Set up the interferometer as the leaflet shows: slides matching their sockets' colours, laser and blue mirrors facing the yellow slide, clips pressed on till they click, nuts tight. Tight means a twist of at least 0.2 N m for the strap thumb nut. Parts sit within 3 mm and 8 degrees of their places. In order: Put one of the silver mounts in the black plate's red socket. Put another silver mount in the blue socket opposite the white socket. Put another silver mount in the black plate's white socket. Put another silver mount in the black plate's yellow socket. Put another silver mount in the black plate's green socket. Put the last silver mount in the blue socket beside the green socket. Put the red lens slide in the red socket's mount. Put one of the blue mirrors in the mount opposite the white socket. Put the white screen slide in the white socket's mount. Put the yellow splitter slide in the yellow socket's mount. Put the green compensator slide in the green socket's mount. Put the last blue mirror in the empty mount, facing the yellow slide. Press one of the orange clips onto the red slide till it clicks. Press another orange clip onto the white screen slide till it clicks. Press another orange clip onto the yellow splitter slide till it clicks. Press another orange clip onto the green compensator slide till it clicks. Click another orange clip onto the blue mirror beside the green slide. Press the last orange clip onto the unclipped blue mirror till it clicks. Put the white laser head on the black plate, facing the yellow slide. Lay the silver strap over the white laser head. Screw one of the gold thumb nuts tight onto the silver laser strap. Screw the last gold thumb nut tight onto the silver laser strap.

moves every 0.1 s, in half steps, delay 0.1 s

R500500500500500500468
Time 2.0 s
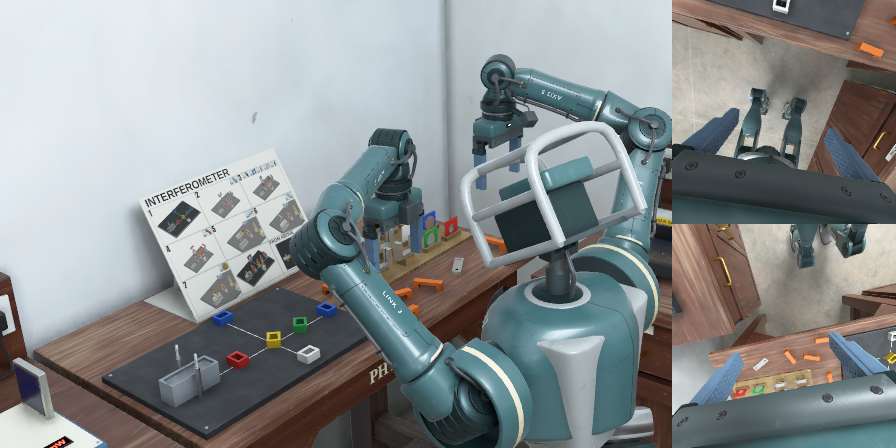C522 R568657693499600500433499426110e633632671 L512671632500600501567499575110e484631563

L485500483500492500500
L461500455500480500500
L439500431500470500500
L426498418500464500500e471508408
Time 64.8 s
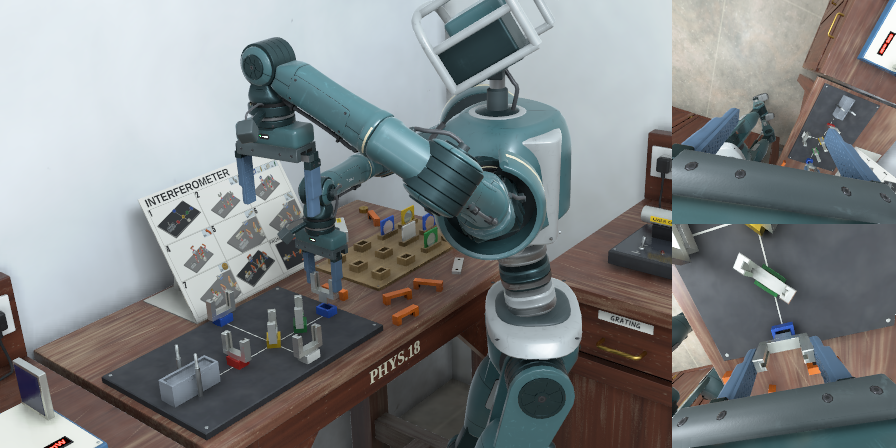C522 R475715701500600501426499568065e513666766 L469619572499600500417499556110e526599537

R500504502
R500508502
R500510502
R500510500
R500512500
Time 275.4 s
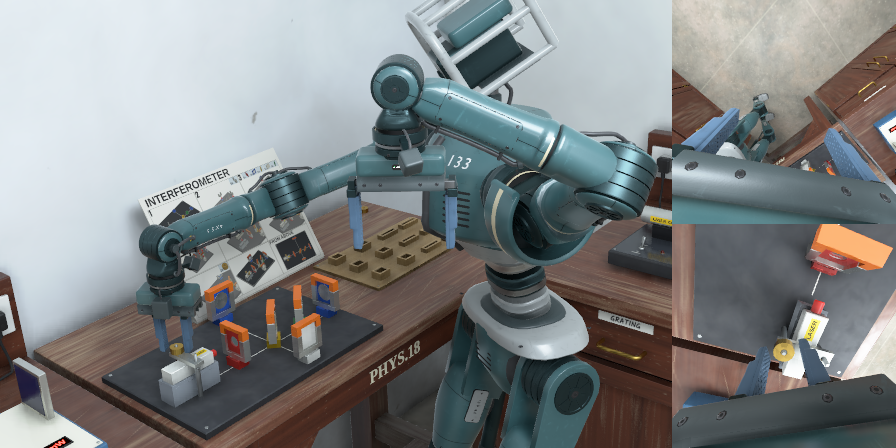C522 R407712635500600500598500479042e460658689 L512619531499600500401499513110e579599526

hold
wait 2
R502466506500498500500
R507430517502496500500
R517416543504492500500
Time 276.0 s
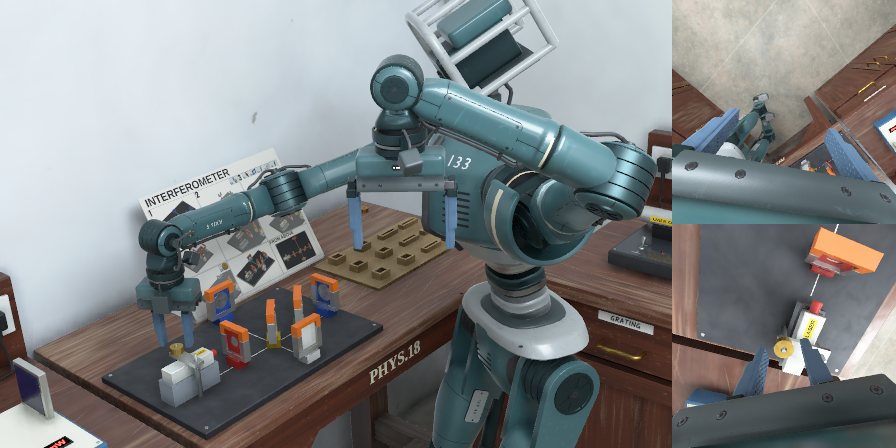C522 R407707636500600500598500480042e459657690 L512619531499600500401499513110e579599526

R529426572504490500500e492494582
R539454599504490498500
R546484614506490498500
R547500618506488498500
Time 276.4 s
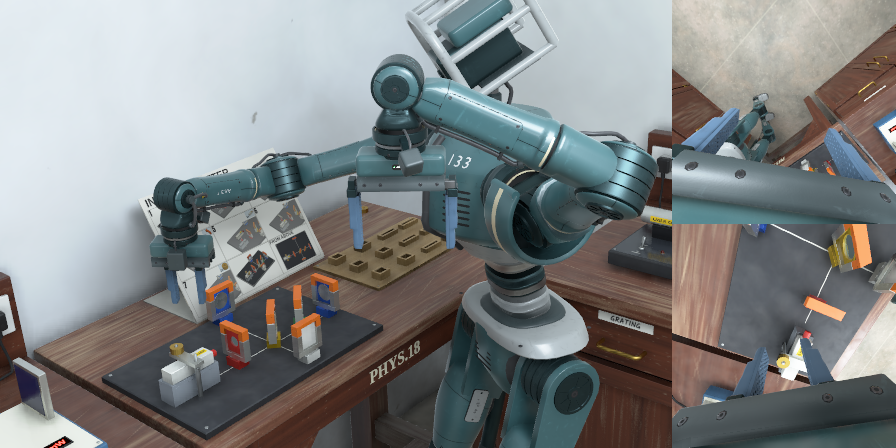C522 R414694653499600503599501487042e458655707 L512619531499600500401499513110e579599526

R547502620506488498500e529492625
R549502620506488496500e535482619
R549502620506490496500e546484612
R547502620506490498500
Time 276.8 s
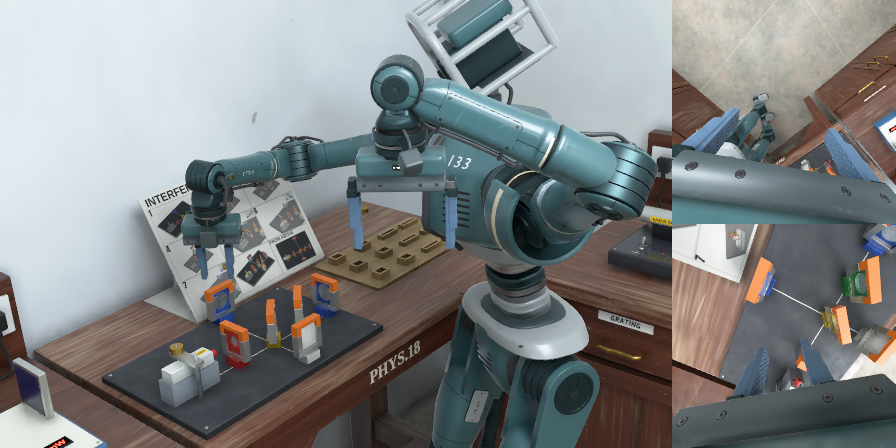C522 R425694678499600507600501496042e465655733 L512619532499600500401499513110e579599526

R547502620504488498500
R547502618504488498500
R547500618506488498500
R547500618506488498500
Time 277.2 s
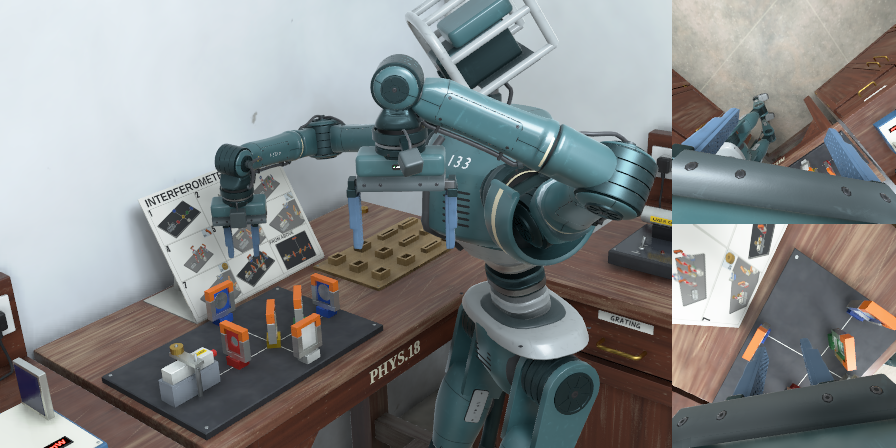C522 R436694704498599510600501504042e479650755 L512619532499600500401499513110e579599526

R547500618506490498500
R547500618506490500500
R545502618506490500500
R545502618504488500500
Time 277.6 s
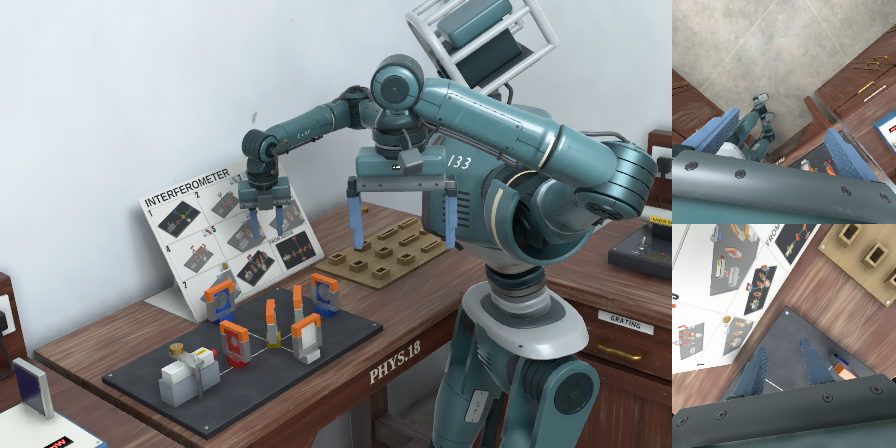C522 R446694729497599515599501512042e500638771 L512619532499600500401499513110e579599526

R545504618504488500500
R547506616506490500500
R545508616506490500500
R545510618506490500500
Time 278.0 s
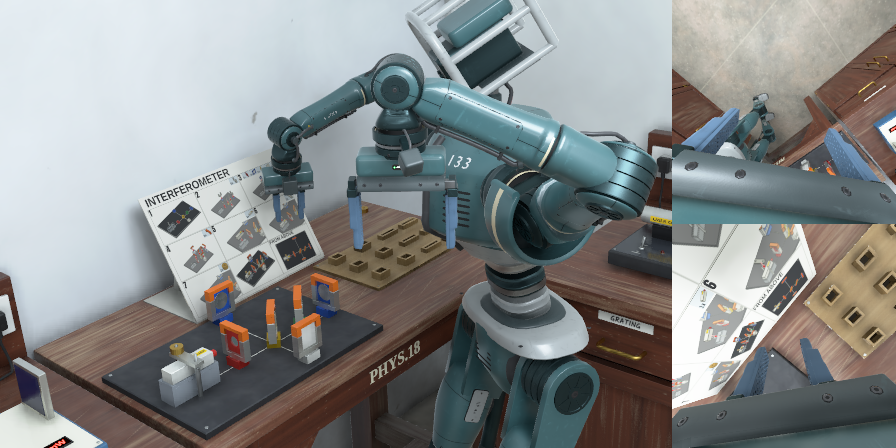C522 R457696754495598518598501521042e522622777 L512619531499600500401499513110e579599526

R545512618506490502500e573464493
R545516616506488502500e565476493
R545518616504488502500e553482492
R543522616504488500500e541486493
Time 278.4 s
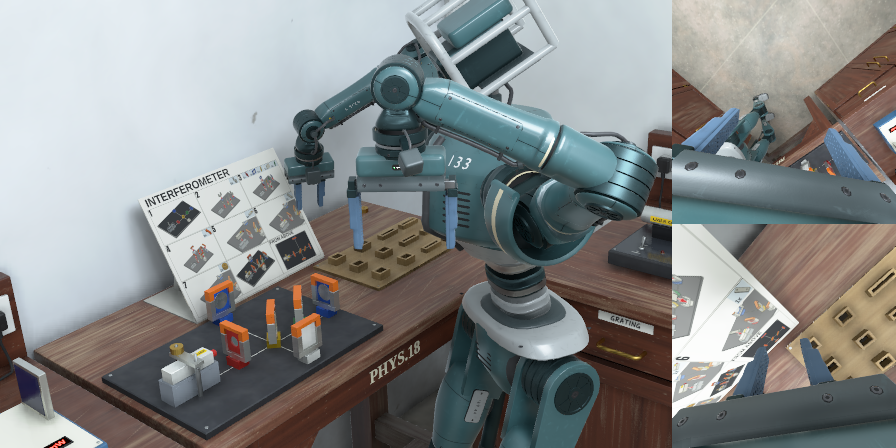C522 R466699777493598521596501528042e538613775 L512619531499600500401499513110e579599526

R543524616506490500500e532498496
R544526614506490502500e526508500
R544530614506488502500e522514502
R546532614506488502500e514524505
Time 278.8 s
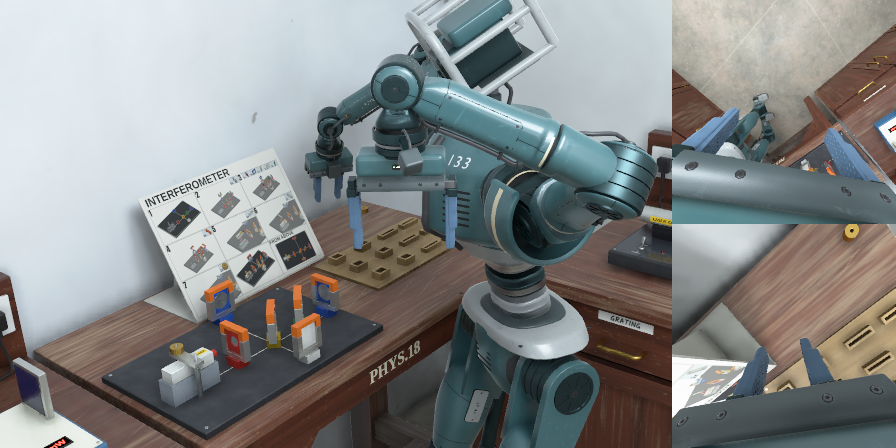C522 R478705805489597523593502536042e545613774 L512619531499600500401499513110e579599526

R544534612506488502500e507534509
R542538611506490502500e503544510
R542540609506490502500e499556512
R542542609506488502500e495566512
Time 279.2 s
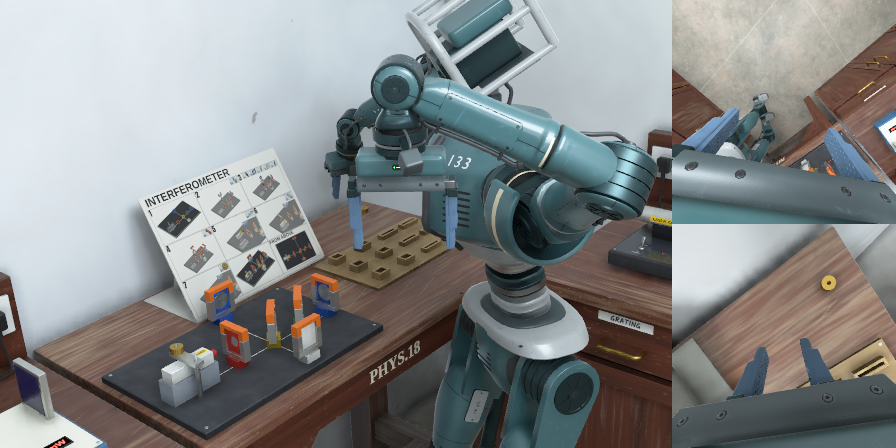C522 R488713829485595526590502544042e548620776 L512619531499600500401499513110e579599526

R540544605506488502500e489580511
R533548591506490502500e481590507 Le502500500
R527552572504492502500e472588504
R516550549502494500500
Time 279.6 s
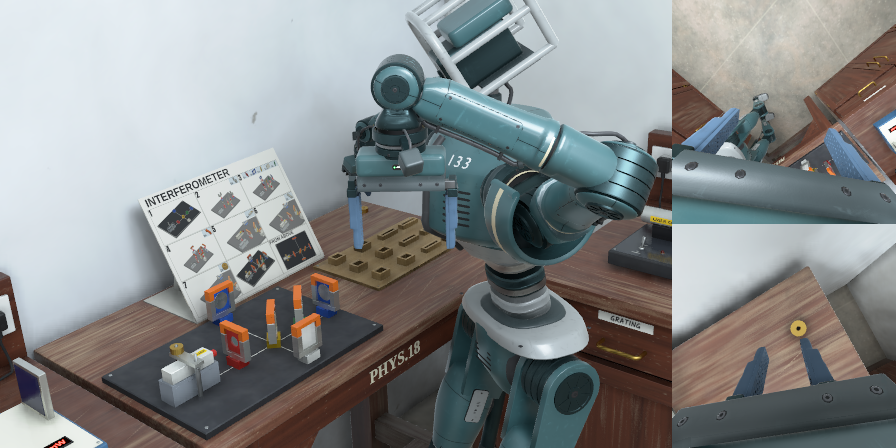C522 R497723850481594528586502551042e546637778 L512619532499600500401499513110e579599526

R508542531502496500500
R501524514502496500500
hold
hold
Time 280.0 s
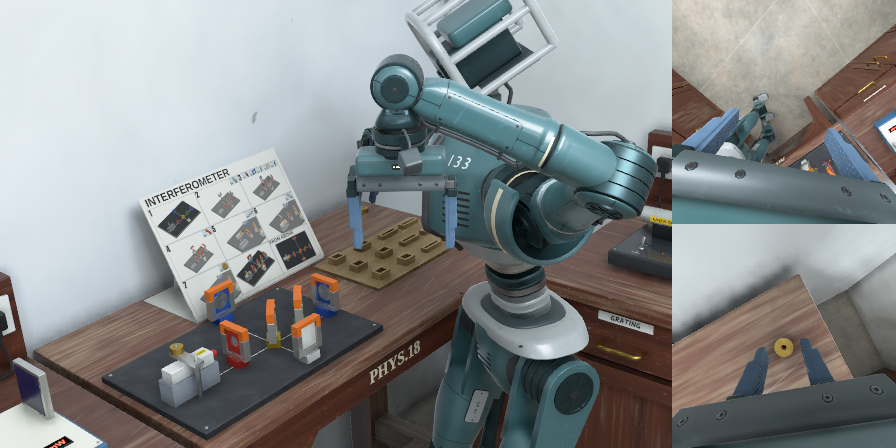C522 R499731856480594528584502554042e539649777 L512619532499600500401499513110e579599526

hold
hold
hold
R498518500502502500500
R496532500e492536493
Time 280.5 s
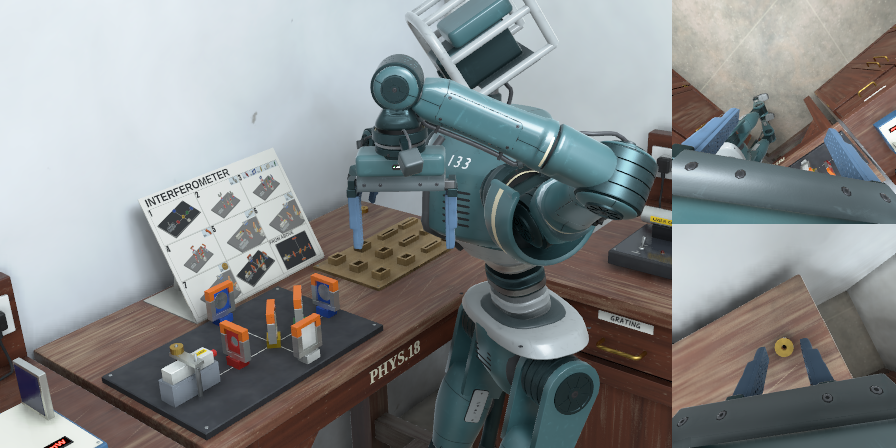C522 R499730856480594528584502554042e539649777 L512619532499600500401499513110e579599526

R496526500e495530492
hold
hold
hold
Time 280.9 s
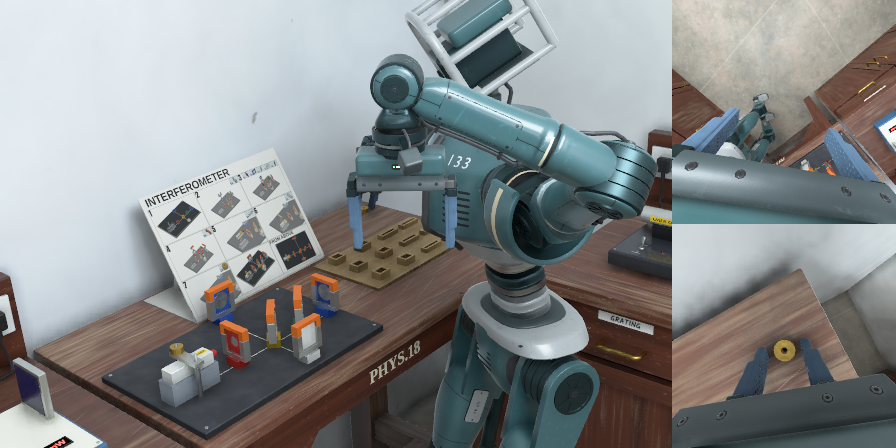C522 R498735856480594529585501553042e538654777 L512619532499600500401499513110e579599526

R500500500500500500460
R500500500500500500460
R500500500500500500460
hold
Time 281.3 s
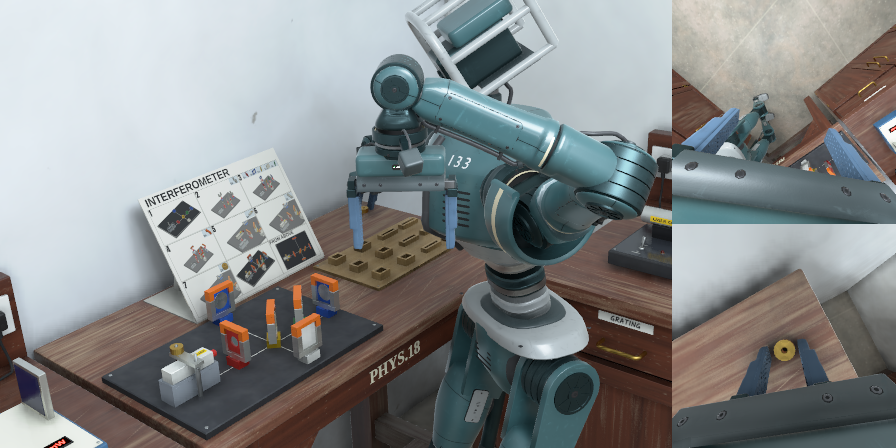C522 R498735856480594529585501553031e538654777 L512619532499600500401499513110e579599526

hold
hold
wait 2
R493474483500496502500
R487446461500492502500e560440506
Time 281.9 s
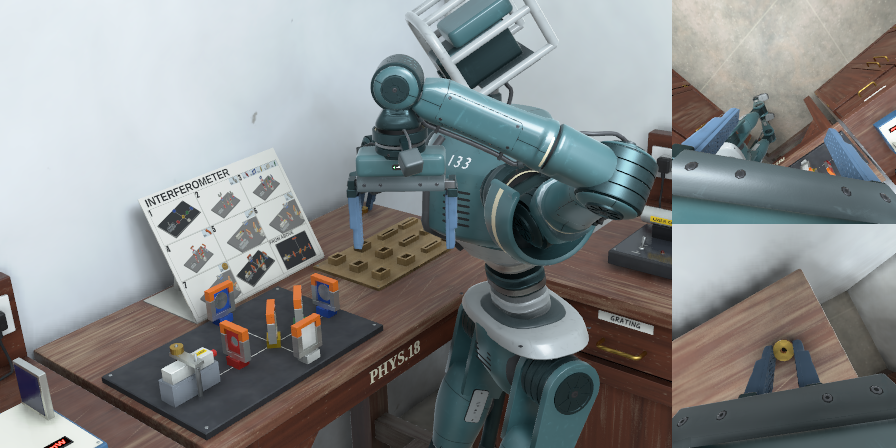C522 R498735856480594529585501553024e538654777 L512619531499600500401499513110e579599526

R481432434500490500500e570424501
R470434414500486500500
R463446399500484500500
R462456389498484502500
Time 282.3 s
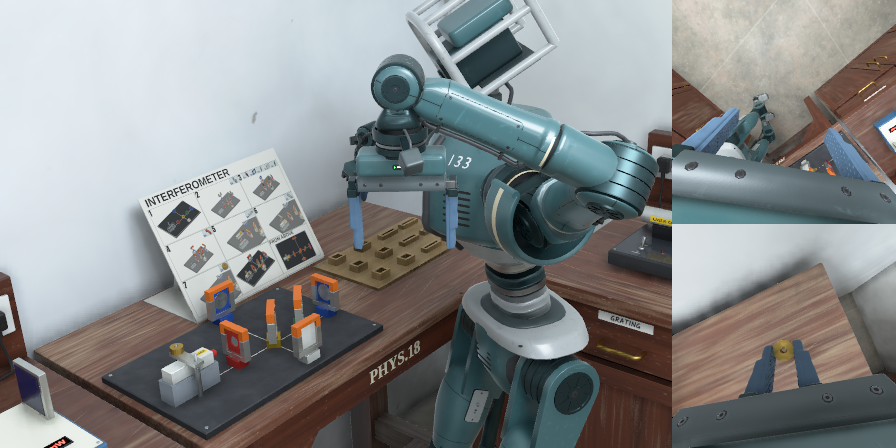C522 R494722843478593528580501560024e551639777 L512619531499600500401499513110e579599526

R463460385498486502500e529444488
R463462385498486500500e523454488
R461466385500484500500e513466491
R461468385500484500500
